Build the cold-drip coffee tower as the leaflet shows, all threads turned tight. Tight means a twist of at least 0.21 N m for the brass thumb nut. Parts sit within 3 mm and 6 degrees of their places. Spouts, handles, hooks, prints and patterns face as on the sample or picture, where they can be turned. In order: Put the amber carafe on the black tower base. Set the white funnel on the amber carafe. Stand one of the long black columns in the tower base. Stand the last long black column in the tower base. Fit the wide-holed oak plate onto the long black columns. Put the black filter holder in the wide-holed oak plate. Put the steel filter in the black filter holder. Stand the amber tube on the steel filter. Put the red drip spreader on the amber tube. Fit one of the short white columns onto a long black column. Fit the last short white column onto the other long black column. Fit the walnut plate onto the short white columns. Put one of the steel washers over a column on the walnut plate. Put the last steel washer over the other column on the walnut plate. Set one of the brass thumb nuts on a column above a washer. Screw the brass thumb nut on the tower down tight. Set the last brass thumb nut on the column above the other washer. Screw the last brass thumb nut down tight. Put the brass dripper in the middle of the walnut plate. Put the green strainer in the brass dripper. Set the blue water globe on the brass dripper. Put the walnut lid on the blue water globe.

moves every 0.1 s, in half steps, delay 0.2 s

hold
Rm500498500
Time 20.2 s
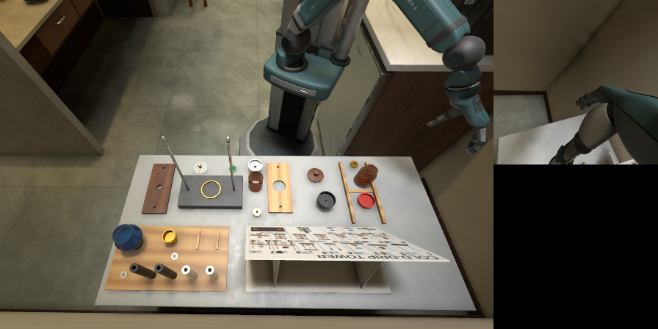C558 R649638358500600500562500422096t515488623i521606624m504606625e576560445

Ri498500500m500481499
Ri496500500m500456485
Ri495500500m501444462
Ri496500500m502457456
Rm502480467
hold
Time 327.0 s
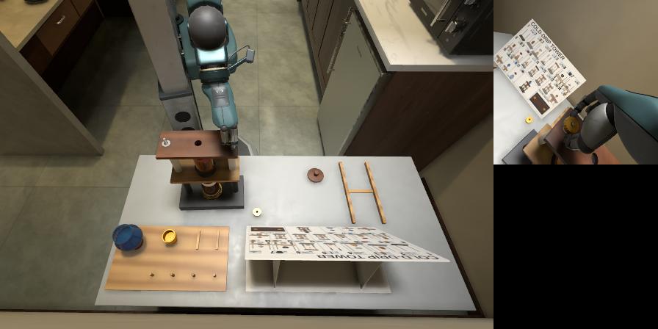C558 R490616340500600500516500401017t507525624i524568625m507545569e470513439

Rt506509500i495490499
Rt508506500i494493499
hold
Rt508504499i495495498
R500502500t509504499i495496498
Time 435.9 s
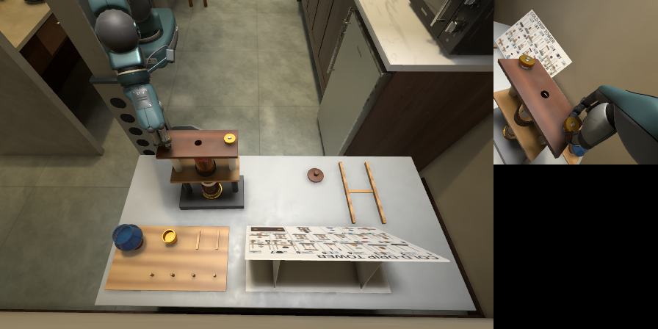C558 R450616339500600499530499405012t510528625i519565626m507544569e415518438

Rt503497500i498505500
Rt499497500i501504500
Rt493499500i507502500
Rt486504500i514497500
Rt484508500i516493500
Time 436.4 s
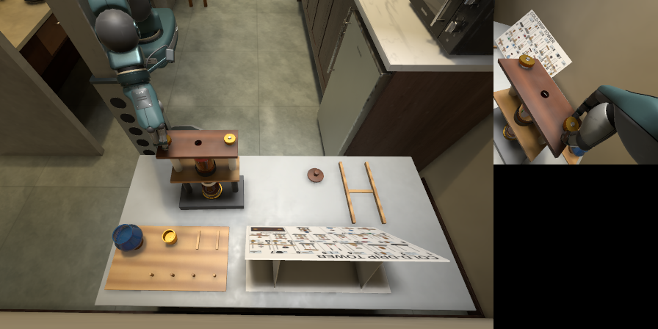C558 R450616339500600499530499404018t515524625i515569626m507545569e415518438

Rt488510499i511491499
Rt498511499i502489498
Rt508514499i494486497
Rt513516498i491484495
Rt515510499i492488496
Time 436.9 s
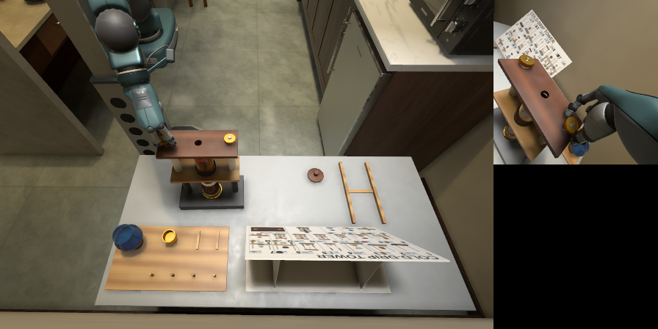C558 R450616339500600499530499404005t498533625i532561625m507545569e415518438

Rt515510499
Rt515511498i493488495
Rt514513497i493487495
Rt514514495i493487494
Rt514515495i493486494
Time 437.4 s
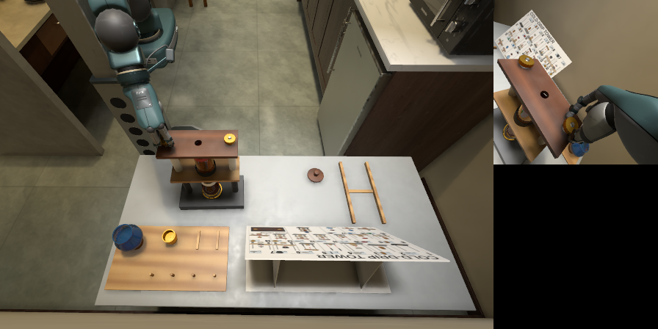C558 R450616339500600499530499404006t504531625i527561626m507545569e415518438

Rt514517494
Ri496484494
hold
Rt503500499i497501500
Rt501497499i499505500
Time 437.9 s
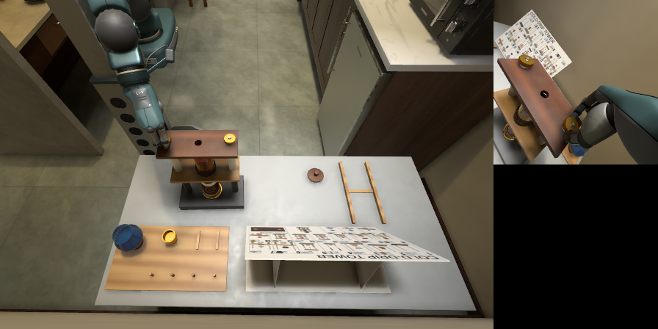C558 R450616339500600499530499404012t513528625i518565626m507545569e415518438

Rt500496499i500505500
Rt496498500i505503500
Rt489501500i511499500
Rt484506500i516494500
Rt485509500i514492500
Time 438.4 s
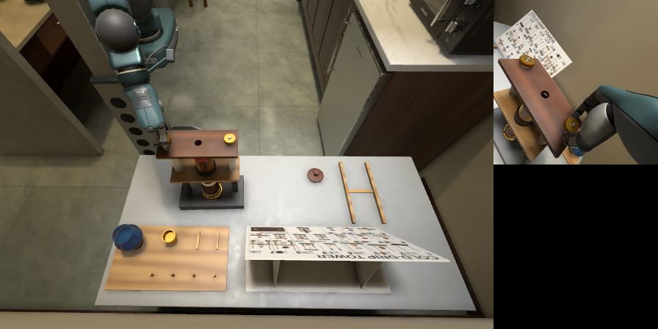C558 R450616339500600499530499405018t515524624i516570626m507545569e415518438

Rt494510500i506491499
Rt505513499i497487497
Rt512516498i491484495
Rt515510499i492488496
hold
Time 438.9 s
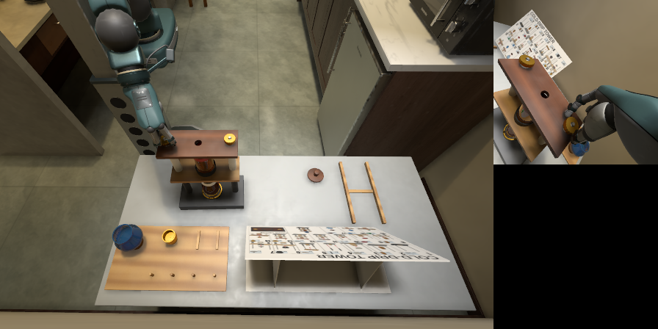C558 R450616339500600499530499404003t499534625i531559625m507545569e415518438

Ri493489496
Rt514512497i493488495
Rt514513496
Rt515514495i493487494
Ri493486494
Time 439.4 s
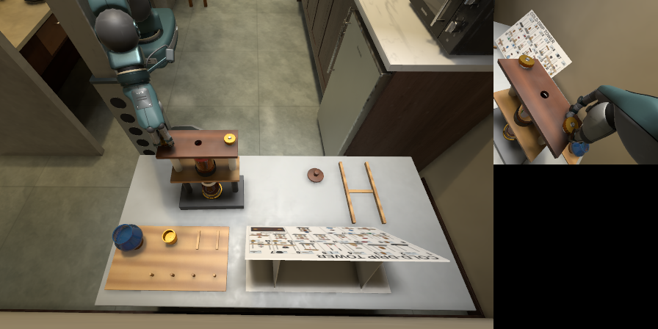C558 R450616339500600499530499404006t504531625i526561626m507545569e415518438

Rt514517494
Rt513518494i497484495
Rt506500500i496501500
Rt505498500i497504500
Rt504496500i498505500
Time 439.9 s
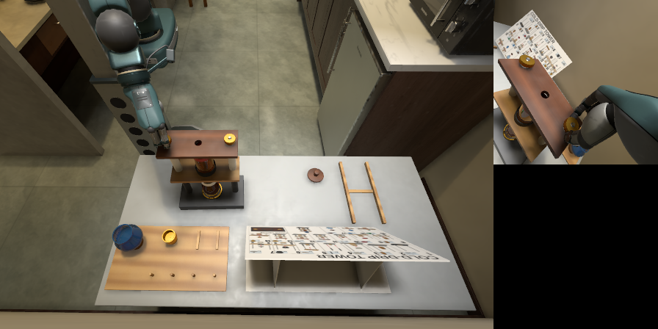C558 R450616339500600499530499405012t511528625i517564625m507545569e415518438

Rt499497500i502504500
Rt491500500i508501500
Rt484504500i514496500
Rt484508500i516492500
Rt490509499i510491499
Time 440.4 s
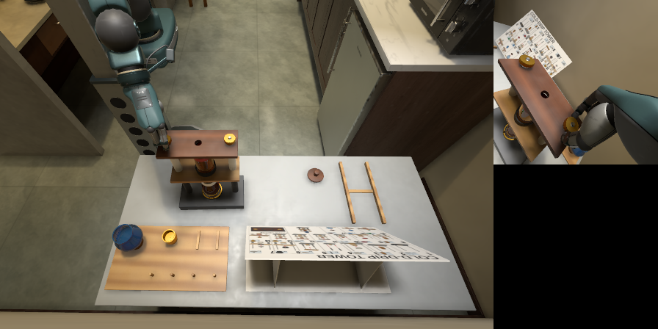C558 R450616339500600499530499404018t513524625i517570626m507545569e415518438

Rt501512499i501489498
Rt510515498i493485496
Rt513516498i491484495
Rt514510499i492488496
Rt514509499
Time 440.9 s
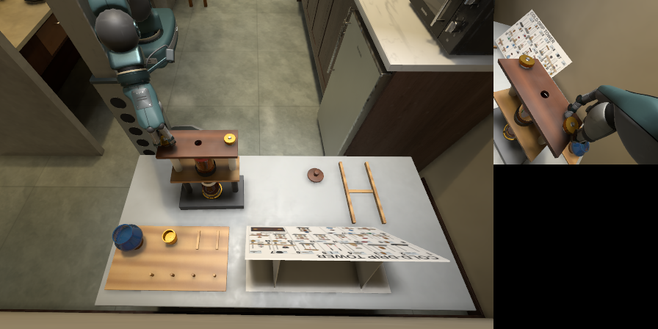C558 R450616339500600499530499404002t500535625i531558625m507545569e415518438

Rt515510498i493489495
Rt516511497i493488495
Rt516513496i492488494
Rt516514495
Rt516515495i493486494
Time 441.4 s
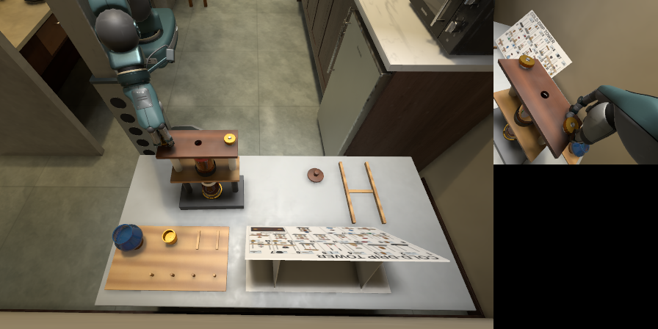C558 R450616339500600499530499405005t502532625i527560626m507545569e415518438

Rt516517495
hold
Rt508499500i497503500
Rt507496500i498506500
Rt505496500i499506500
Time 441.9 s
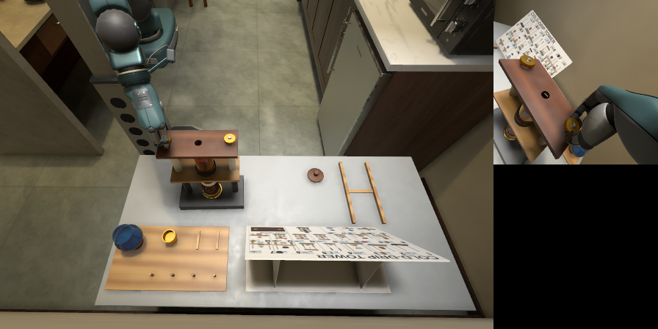C558 R450616339500600499530499405011t509528625i516564625m507545569e415518438

Rt497498500i506503500
Rt488502500i513498500
Rt484507500i516493500
Rt487510500i512491500
Rt496511499i504490499
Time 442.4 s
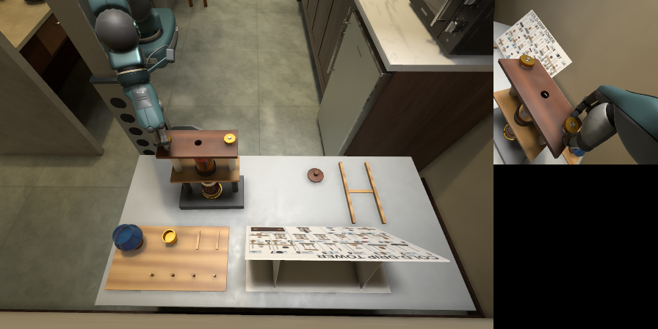C558 R450616339500600499530499404018t510524625i521569625m507545569e415518438

Rt507514499i496487497
Rt513516498i491484495
Rt515510499i492488496
hold
Rt515510498i493489495
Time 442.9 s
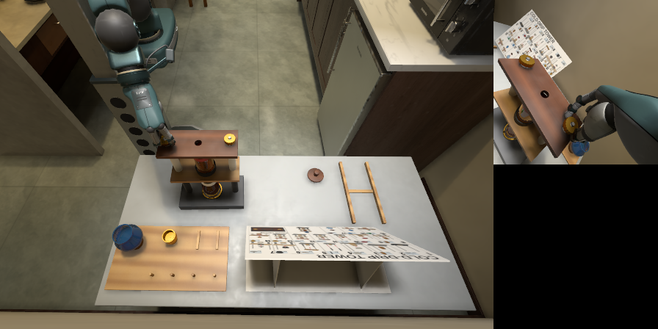C558 R450616339500600499530499404001t500535625i530558625m507545569e415518438

Rt516511497i493489495
Ri493488495
Rt518513496i493488495
Rt518514496i493488495
Rt519515496i494487495
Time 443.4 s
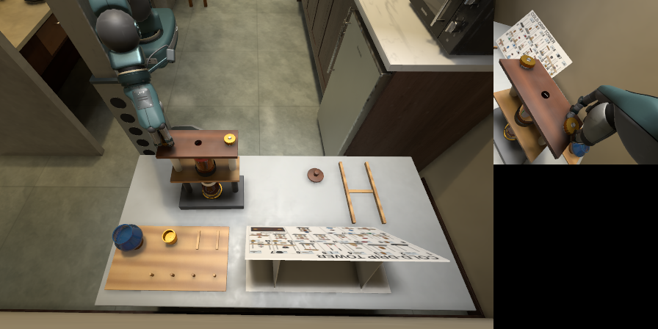C558 R450616339500600499530499405005t501533624i525560625m507545569e415518438

Rt518517495
Rt514499501i496504500
Rt513497500i496507500
Rt512496500i497508500
Rt503499500i502504500
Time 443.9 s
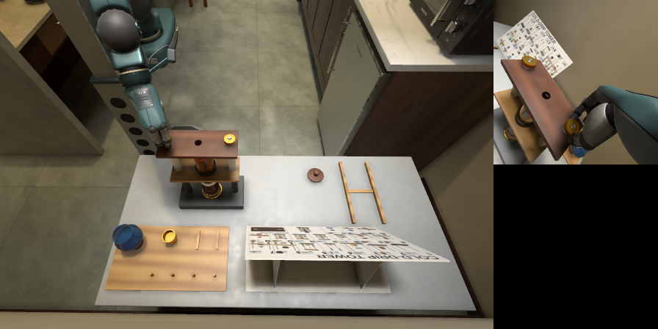C558 R451616339500600499530499405011t504527624i518563625m507545569e415518438

Rt492502500i510500500
Rt485506500i515495500
Rt484509500i515492500
Rt492510500i508491500
Rt503513499i499488498
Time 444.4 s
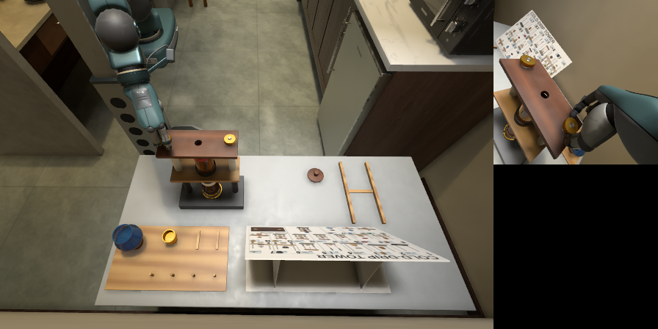C558 R450616339500600499530499404017t507525625i524568626m507545569e415518438

Rt512516499i492484496
Rt514516498i491485495
Rt515510499i492488496
Ri493489495
Rt516511498i493489495
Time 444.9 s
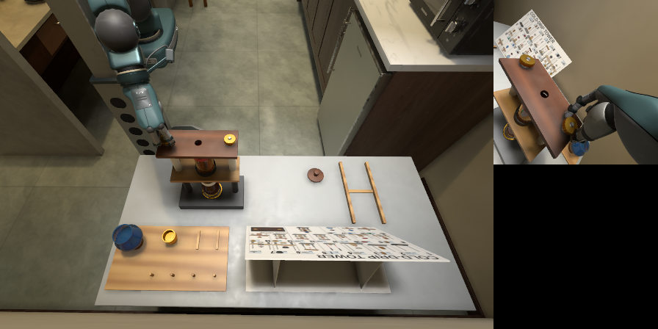C558 R450616339500600499530499404002t500534625i530558626m507545569e415518438

Rt516513496i493488494
Rt517514496i493488495
Rt517515495i493488494
Rt517516495i494487495
hold
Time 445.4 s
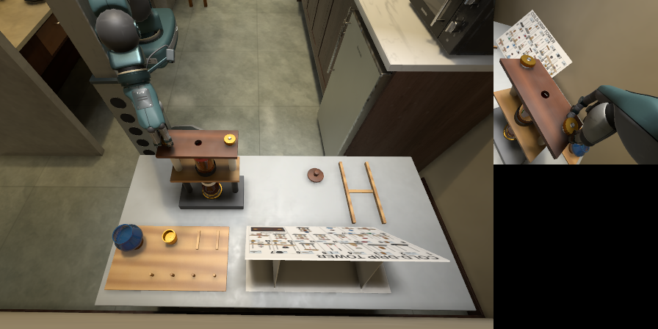C558 R450616339500600499530499405007t503531624i523561625m507545569e415518438

Rt517517495
Rt513512498i499491497
Rt513501500i498501499
Rt513495501i497507500
Rt512496501
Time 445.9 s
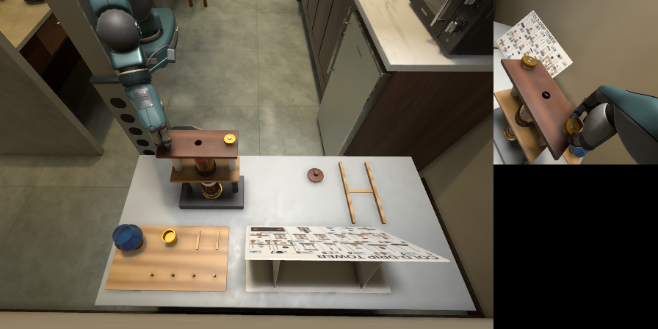C558 R450616339500600499530499405010t504528624i517563625m507545569e415518438

Rt506498500
R499500499i501502500
Rt499500500
Rt500501500i499500500
Ri499500500m500499503
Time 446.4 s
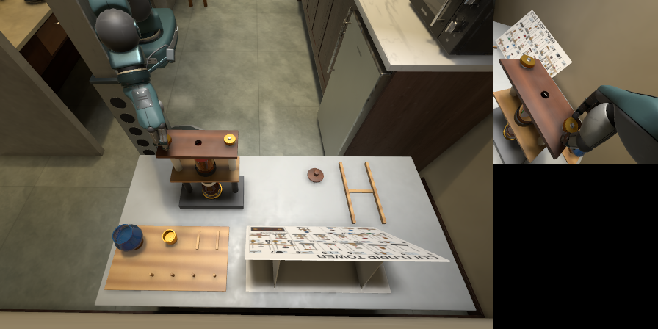C558 R450616339500600499530499405019t515523624i515570625m507545569e415518438

Rt500501500m500499505
Rm500499504
Rt500496500i500504500
Rt500495499
hold
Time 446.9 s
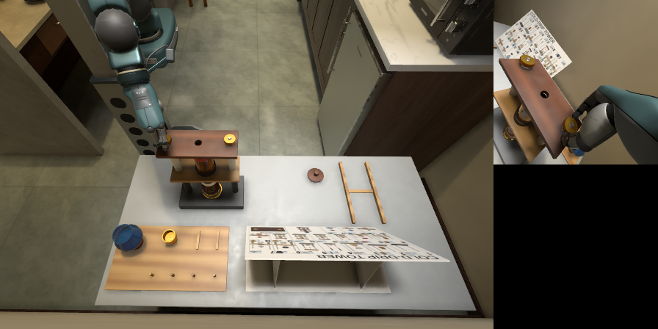C558 R450616339500600499530499404019t515523625i515571625m507543574e415518438

Rt500498500
hold
hold
R500480500t500495500i500506500
R499460499501502499500
R497454491501504499500
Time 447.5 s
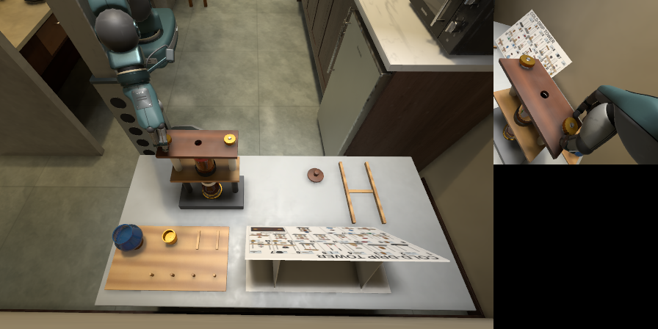C558 R450616339500600499530499404025t515518624i515574625m507543574e415518438

R495462477501508496500
R486468449500518492500
R480472425500526486500
R477490416502528484500
R477514419500526486500
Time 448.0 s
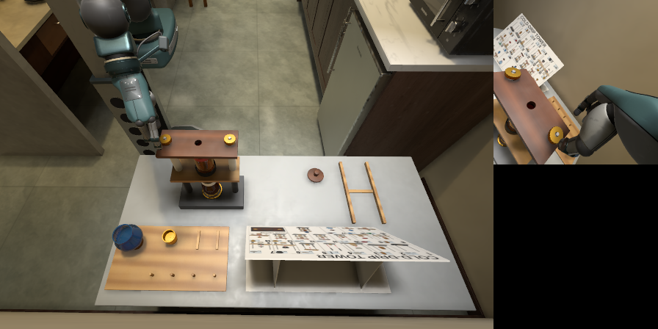C558 R449606334504600500523499403033t515514624i515580625m507543574e414518439

R477546422499524487500
R478570426499524487500
R481588432499522487500
R484594440497518489500
R486598446496516490500
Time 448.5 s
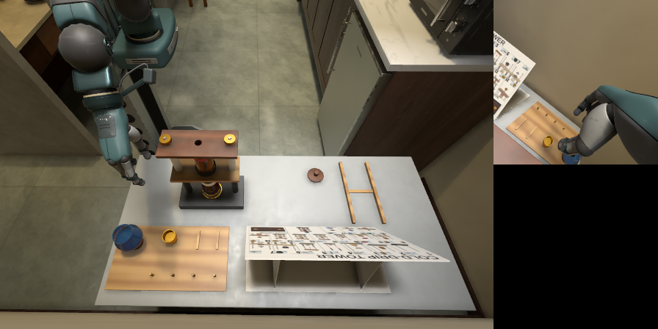C558 R444612313516599499500499400033t515514624i515580625m507543574e415526422

R488602450496516490500
R491606456497516489500
R493608462497516486500
R493610473496520484500
R493612484496522482500
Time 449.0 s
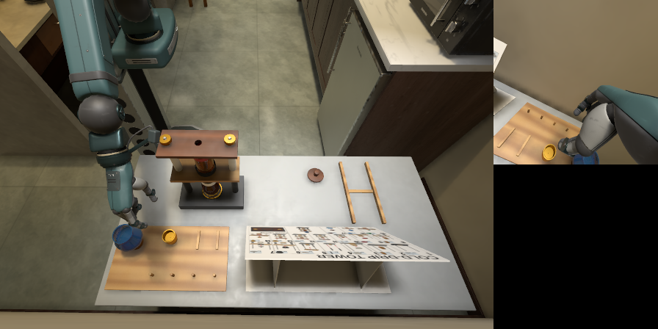C558 R441640298526596494483499402033t515514624i515580625m507543574e417545402

R494612500496522482500
R496606513496520482500
R496586518496514487500
R496560516497508494500
R497530508
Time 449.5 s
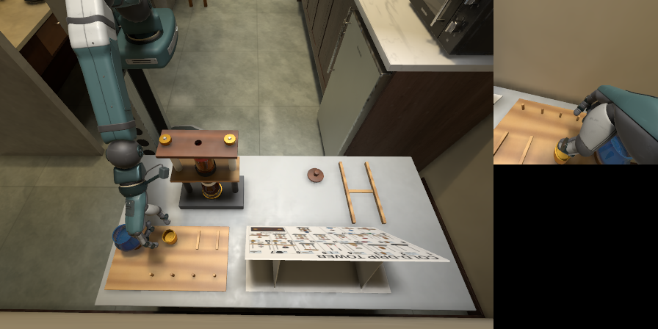C558 R441666296538591487466500406033t515514624i515580625m507543574e417558394

R499510504
R500500500500500500500
hold
hold
R497510503
R496524507
